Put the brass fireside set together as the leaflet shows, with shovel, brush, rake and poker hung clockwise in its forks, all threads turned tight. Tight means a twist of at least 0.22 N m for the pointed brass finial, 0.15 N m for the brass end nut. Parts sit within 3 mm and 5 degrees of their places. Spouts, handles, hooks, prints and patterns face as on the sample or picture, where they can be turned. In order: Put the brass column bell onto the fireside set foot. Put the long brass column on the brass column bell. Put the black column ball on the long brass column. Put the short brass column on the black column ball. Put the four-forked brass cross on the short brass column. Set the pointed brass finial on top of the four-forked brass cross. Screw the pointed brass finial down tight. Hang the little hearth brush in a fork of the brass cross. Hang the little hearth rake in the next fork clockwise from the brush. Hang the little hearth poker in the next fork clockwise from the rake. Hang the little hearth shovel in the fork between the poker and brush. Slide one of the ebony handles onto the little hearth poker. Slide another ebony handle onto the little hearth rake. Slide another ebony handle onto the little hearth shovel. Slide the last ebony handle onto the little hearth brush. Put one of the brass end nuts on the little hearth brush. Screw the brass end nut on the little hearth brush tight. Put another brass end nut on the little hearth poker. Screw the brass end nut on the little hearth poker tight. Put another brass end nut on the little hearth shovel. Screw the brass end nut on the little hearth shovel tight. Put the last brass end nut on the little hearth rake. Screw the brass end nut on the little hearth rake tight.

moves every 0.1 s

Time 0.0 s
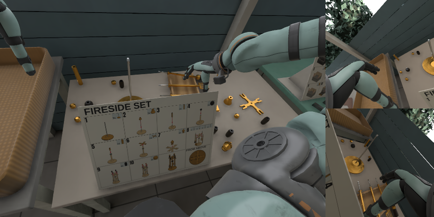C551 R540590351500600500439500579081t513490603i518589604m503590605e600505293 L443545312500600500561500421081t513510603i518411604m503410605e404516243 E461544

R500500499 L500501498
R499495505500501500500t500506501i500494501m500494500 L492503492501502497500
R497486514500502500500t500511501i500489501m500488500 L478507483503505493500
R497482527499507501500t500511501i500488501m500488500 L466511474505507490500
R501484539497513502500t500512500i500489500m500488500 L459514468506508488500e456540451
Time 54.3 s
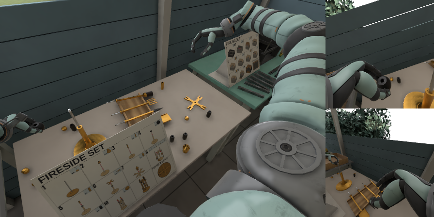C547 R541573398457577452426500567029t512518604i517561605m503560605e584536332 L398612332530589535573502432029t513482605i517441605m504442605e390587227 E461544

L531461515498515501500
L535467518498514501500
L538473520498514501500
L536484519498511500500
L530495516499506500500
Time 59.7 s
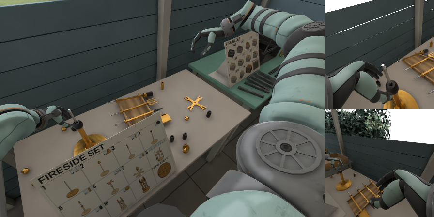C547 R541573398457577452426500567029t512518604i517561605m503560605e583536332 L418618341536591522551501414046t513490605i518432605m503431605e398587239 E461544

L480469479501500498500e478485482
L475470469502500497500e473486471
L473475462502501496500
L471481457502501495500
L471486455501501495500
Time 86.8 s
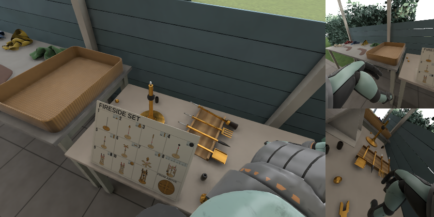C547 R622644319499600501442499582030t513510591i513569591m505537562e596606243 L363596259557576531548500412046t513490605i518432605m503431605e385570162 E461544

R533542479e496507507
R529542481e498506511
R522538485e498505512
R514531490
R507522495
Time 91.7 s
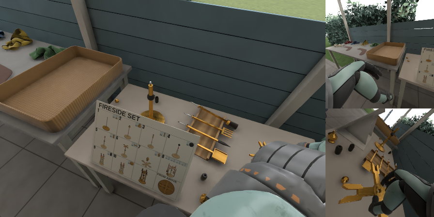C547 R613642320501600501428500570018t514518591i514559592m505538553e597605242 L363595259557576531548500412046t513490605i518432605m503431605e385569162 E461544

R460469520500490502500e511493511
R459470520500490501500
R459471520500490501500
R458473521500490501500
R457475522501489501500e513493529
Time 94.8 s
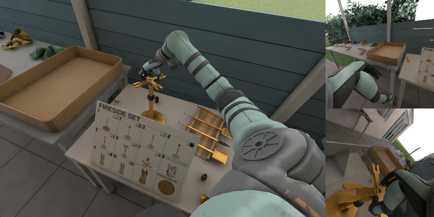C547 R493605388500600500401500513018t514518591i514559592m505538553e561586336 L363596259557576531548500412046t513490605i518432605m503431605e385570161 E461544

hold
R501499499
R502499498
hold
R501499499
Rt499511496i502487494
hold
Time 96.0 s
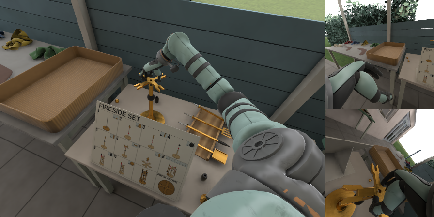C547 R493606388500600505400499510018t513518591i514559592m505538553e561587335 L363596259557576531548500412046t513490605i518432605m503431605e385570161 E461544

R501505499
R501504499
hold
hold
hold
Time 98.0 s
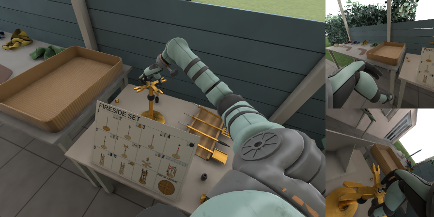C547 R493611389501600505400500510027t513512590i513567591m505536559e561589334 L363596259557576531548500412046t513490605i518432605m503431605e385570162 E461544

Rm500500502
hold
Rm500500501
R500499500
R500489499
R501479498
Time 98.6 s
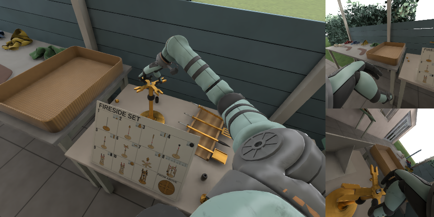C547 R493607388501600505400500510027t513512590i513567591m505537562e561588335 L363596259557576531548500412046t513490605i518432605m503431605e385570161 E461544

R501475498
R501477498
R501487499
hold
R501500500
hold
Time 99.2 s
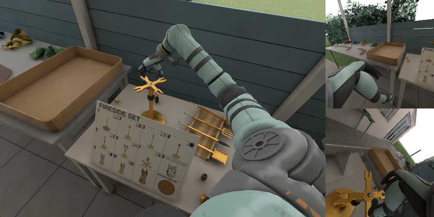C547 R493599388501600505400500510027t513512590i513567591m505537562e562583337 L363596259557576531548500412046t513490605i518432605m503431605e385570162 E461544

hold
Rt501499503i500503504m500500503
Rt502494509i501510511m499503518
Rt500486513i503517513m499521536
Rt499481510i505516508m500541537
Rt500484504i505510502m501549523
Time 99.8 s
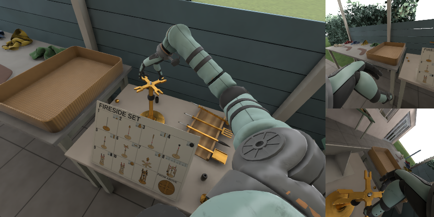C547 R493599388501600505400500510067t513495604i517586605m504563602e562583337 L363596259557576531548500412046t513490605i518432605m503431605e385570162 E461544

Rt500492500i504505499m501532507
Rt499496499m501518500
hold
Ri501500500
hold
R502499499t500503501i500493501m500496500
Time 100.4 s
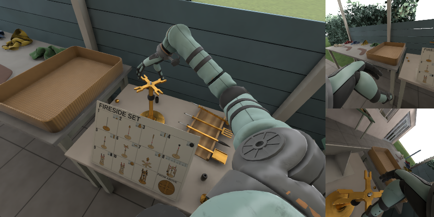C547 R493599388501600505400500510081t512489603i520589604m506590605e562583337 L363596259557576531548500412046t513490605i518432605m503431605e385570162 E461544

R512492496t500508501i500487501m500490500
R524486493501499501500t500512501i500486501m500487500e519496496
R537491488503497501500t500512500i500494500m500488500e531501489
R547501484505494501500t500505500i500496500m500494500e541505481
R550509480507490502500t500505500m500496500e544511473
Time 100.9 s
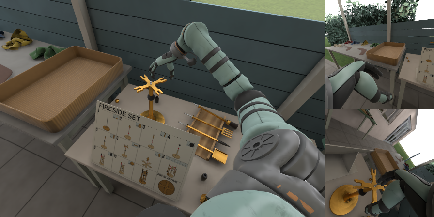C547 R505595384500600508400499507061t512502604i520575605m505576605e576583332 L363596259557576531548500412046t513490605i518432605m503431605e385570161 E461544

R550513477510487503500t500506500i500495500m500497500e541517467
R548517474510486502500t500503500i500499500m500499500e536520462
R546520471508486501500e531519461
R543523469506486501500e527518459
R541525467505486500500t500499500e524516459
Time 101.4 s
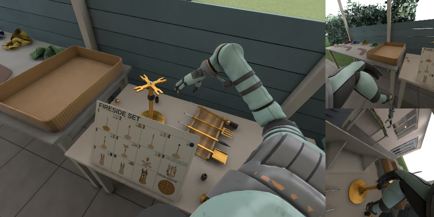C547 R533604369490596525402495480054t513506604i520573605m505573605e594594311 L363596259557576531548500412046t513490605i518432605m503431605e385570162 E461544

R538525465504486499500e521512459
R534526462502486499500e519510460
R530527460500486498500e517507461
R526529458498486497500e515504463
R522529457496487496500e513500465
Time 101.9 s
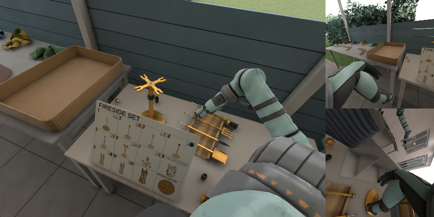C547 R550618349486596526411499455055t513505604i520573605m505573605e603599289 L363595259557576531548500412046t513490605i518432605m503431605e385569162 E461544

R518529455495487495500e511499467
R514528454494487494500e510497470
R510528453492487494500e509496473
R506528453490487493500
R502528452490488492500
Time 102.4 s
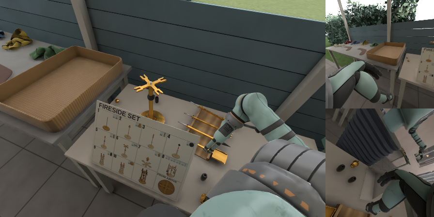C547 R557633324492599511424501435055t513505604i520573605m505573605e608598273 L363595259557576531548500412046t513490605i518432605m503431605e385570162 E461544

R498527451491490493500
R494526451492493494500e497505474
R491525451e490511464
R489524452498499499500e485512455
R488520459e484510459
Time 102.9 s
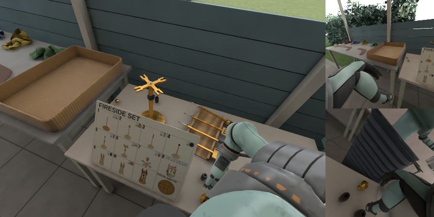C547 R553646297500600501431500428055t513505604i520573605m505573605e604602254 L363596259557576531548500412046t513490605i518432605m503431605e385570162 E461544

R489516469e485507468
R494512484e489505482
R498509495e494504493
hold
hold
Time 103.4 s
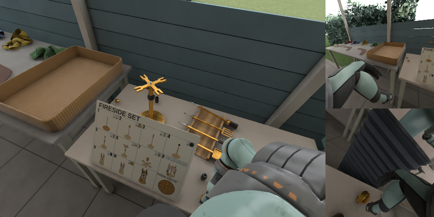C547 R550652288500600500431500428055t513505604i520573605m505573605e599605245 L363595259557576531548500412046t513490605i518432605m503431605e385570162 E461544

hold
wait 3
R500502501
R500502502
hold
hold
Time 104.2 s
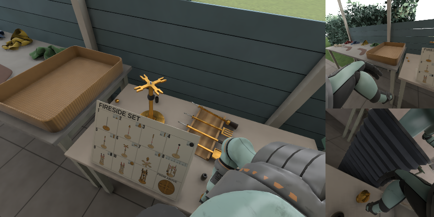C547 R550652289500600500431500427055t513505604i520573605m505573605e599605246 L363595259557576531548500412046t513490605i518432605m503431605e385569162 E461544

hold
R500512499t500505500i500494500m500495500
R499522498
R499525499t500505500m500495500
R500525500t500502500i500499500m500499500e483511493
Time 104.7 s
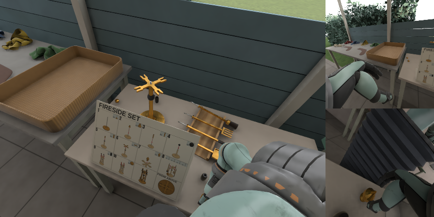C547 R550659288500600500431500427046t513510604i520568605m505569605e595608244 L363595259557576531548500412046t513490605i518432605m503431605e385569162 E461544

R500523500t500507500i500497500m500497500
R500519500t500501500i500499500m500500501
R501512500t500506500i500496500m500496500
Rt500499500i500501500m500499500
R500501500i500501500
Rt500502500i500498500m500497500
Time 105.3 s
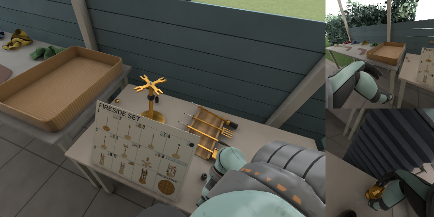C547 R550667288500600500431500427040t513514604i520566605m505566605e589612242 L363596259557576531548500412046t513490605i518432605m503431605e385570162 E461544

Rt500505500i500495500m500495500
hold
Rt500504500i500495500m500495500
Rt500504500i500496500m500495500
Rt500499500i500501500m500495500
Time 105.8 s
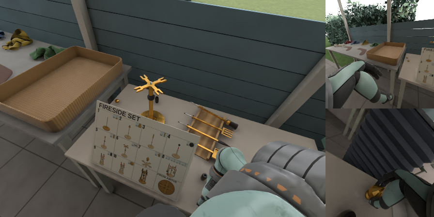C547 R549667288500600500431500428029t513518605i520560605m505559605e589612242 L363596259557576531548500412046t513490605i518432605m503431605e385570162 E461544

Rt500502500i500499500m500499500
Rt501509498i500496499m500497498
Rt501513497i499494499m500496498
Rt501510498i499495499
Rt501511498i499495499
Rm500495499
Ri500494499
hold
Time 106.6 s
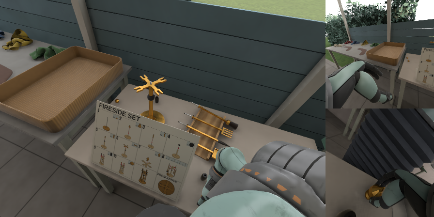C547 R550667288500600500431500428027t513519604i520560605m505558605e589612242 L363596259557576531548500412046t513490605i518432605m503431605e385570162 E461544

Rt500512497
R501499500i499494499m500495498
R501488501t501513497
R503474503e518489507
R509464510t501514497i499493499m499494498e527483515
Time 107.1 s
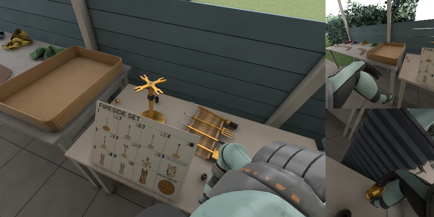C547 R550661289500600500431500428027t513520604i520560605m506559605e593609243 L363596259557576531548500412046t513490605i518432605m503431605e385570162 E461544

R515459518500501500500t501514496i499492498m499493498e533478524
R517460526501502500500t502515496
R517464531502503501500
R515467536502504501500
R511469539501504501500
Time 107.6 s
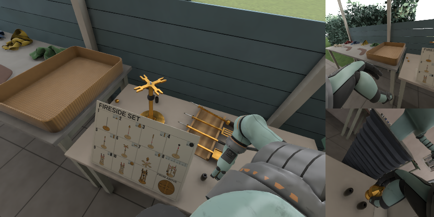C547 R559638306499600503427501431027t513520604i520560605m505558605e609597259 L363596259557576531548500412046t513490605i518432605m503431605e385570162 E461544

R506471541501504501500e511484540
R501472543502504500500
R496472543502504500500
R491473542501504500500
R486474542501503500500e496486545
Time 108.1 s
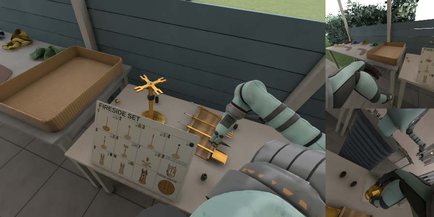C547 R557622329499600504423502437027t513520604i520560605m505558605e613587282 L363596259557576531548500412046t513490605i518432605m503431605e385570162 E461544

R482475541501503500500
R478476539501503501500
R475477538501503501500
R473478537500503500500e481486542
R470479535500503500500
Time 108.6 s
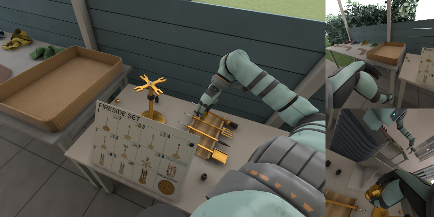C547 R544609351499600504419502441027t513520604i520560605m505558605e606579307 L363595259557576531548500412046t513490605i518432605m503431605e385569162 E461544

R467480534501503500500
R466481533500503500500t500515496
R464482531e467491535
R462483530500502501500e463495533
R460484529500502501500e460495531
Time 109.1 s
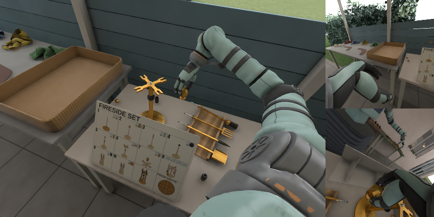C547 R525598369500600503417501445026t512520604i520560605m505558605e589573327 L363596259557576531548500412046t513490605i518432605m503431605e385569161 E461544

R459485528500502500500e456495529
R457486527499502500500
R456488525499502500500
R455490523
R456493521500501500500
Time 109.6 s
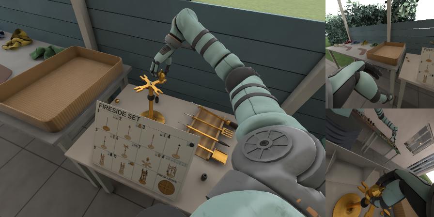C547 R504592383500600500415500448026t512520604i520560605m505558605e563568342 L363596259557576531548500412046t513490605i518432605m503431605e385570161 E461544

R464500516
R475505510
R487508503
R496508500
R500505499
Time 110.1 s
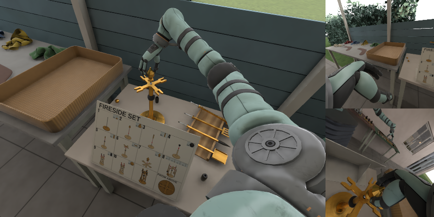C547 R493594388500600500415500448026t512520604i520560605m505558605e550567344 L363596259557576531548500412046t513490605i518432605m503431605e385570161 E461544

hold
hold
hold
hold
hold
R501499497
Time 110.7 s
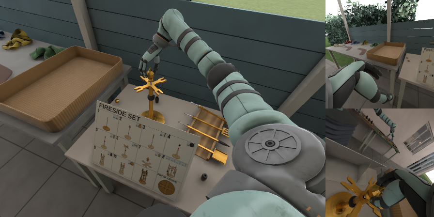C547 R493594388500600500415500448026t512520604i520560605m505558605e549568344 L363596259557576531548500412046t513490605i518432605m503431605e385570161 E461544

Rt502514496
hold
hold
R501501499
R502503499
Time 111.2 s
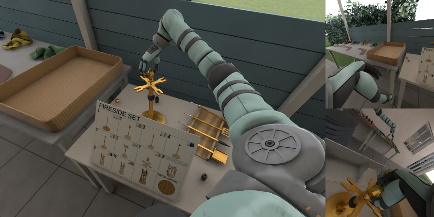C547 R493594388500600500415500448027t512520604i520560605m505558605e550568344 L363596259557576531548500412046t513490605i518432605m503431605e385570161 E461544

R503505499
R502505499
R501505499
R501505499
R501505499
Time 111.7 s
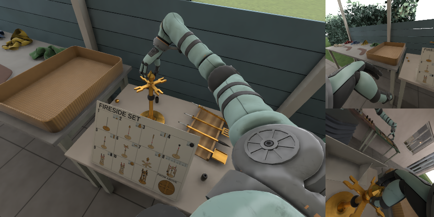C547 R494597388500600500415500448027t512520604i520560605m505558605e550569344 L363596259557576531548500412046t513490605i518432605m503431605e385570161 E461544

R501505499
R501504499
R501500499
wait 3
Rt504515496
hold
Rt504516496i499492498m501493497
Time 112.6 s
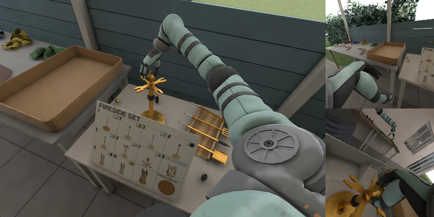C547 R493598388500600500415500448027t512519604i520559605m505558605e550570343 L363596259557576531548500412046t513490605i518432605m503431605e385570161 E461544

R501499498500508500500t504518496i499491498m501492497
R501499498500520500500
R501500498500534500500t504518495
R501500498500547500500
R501500498501554500500
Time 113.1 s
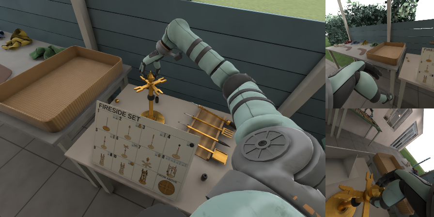C547 R493598388501600500400501504026t512520604i520559605m506558605e562574340 L363596259557576531548500412046t513490605i518432605m503431605e385570161 E461544

R501500498501556501500e534500489
R500500498500556501500
R500500499500555501500
R499500499500555501500e497493503
R499500499501555501500t503516496i499492498m499493498
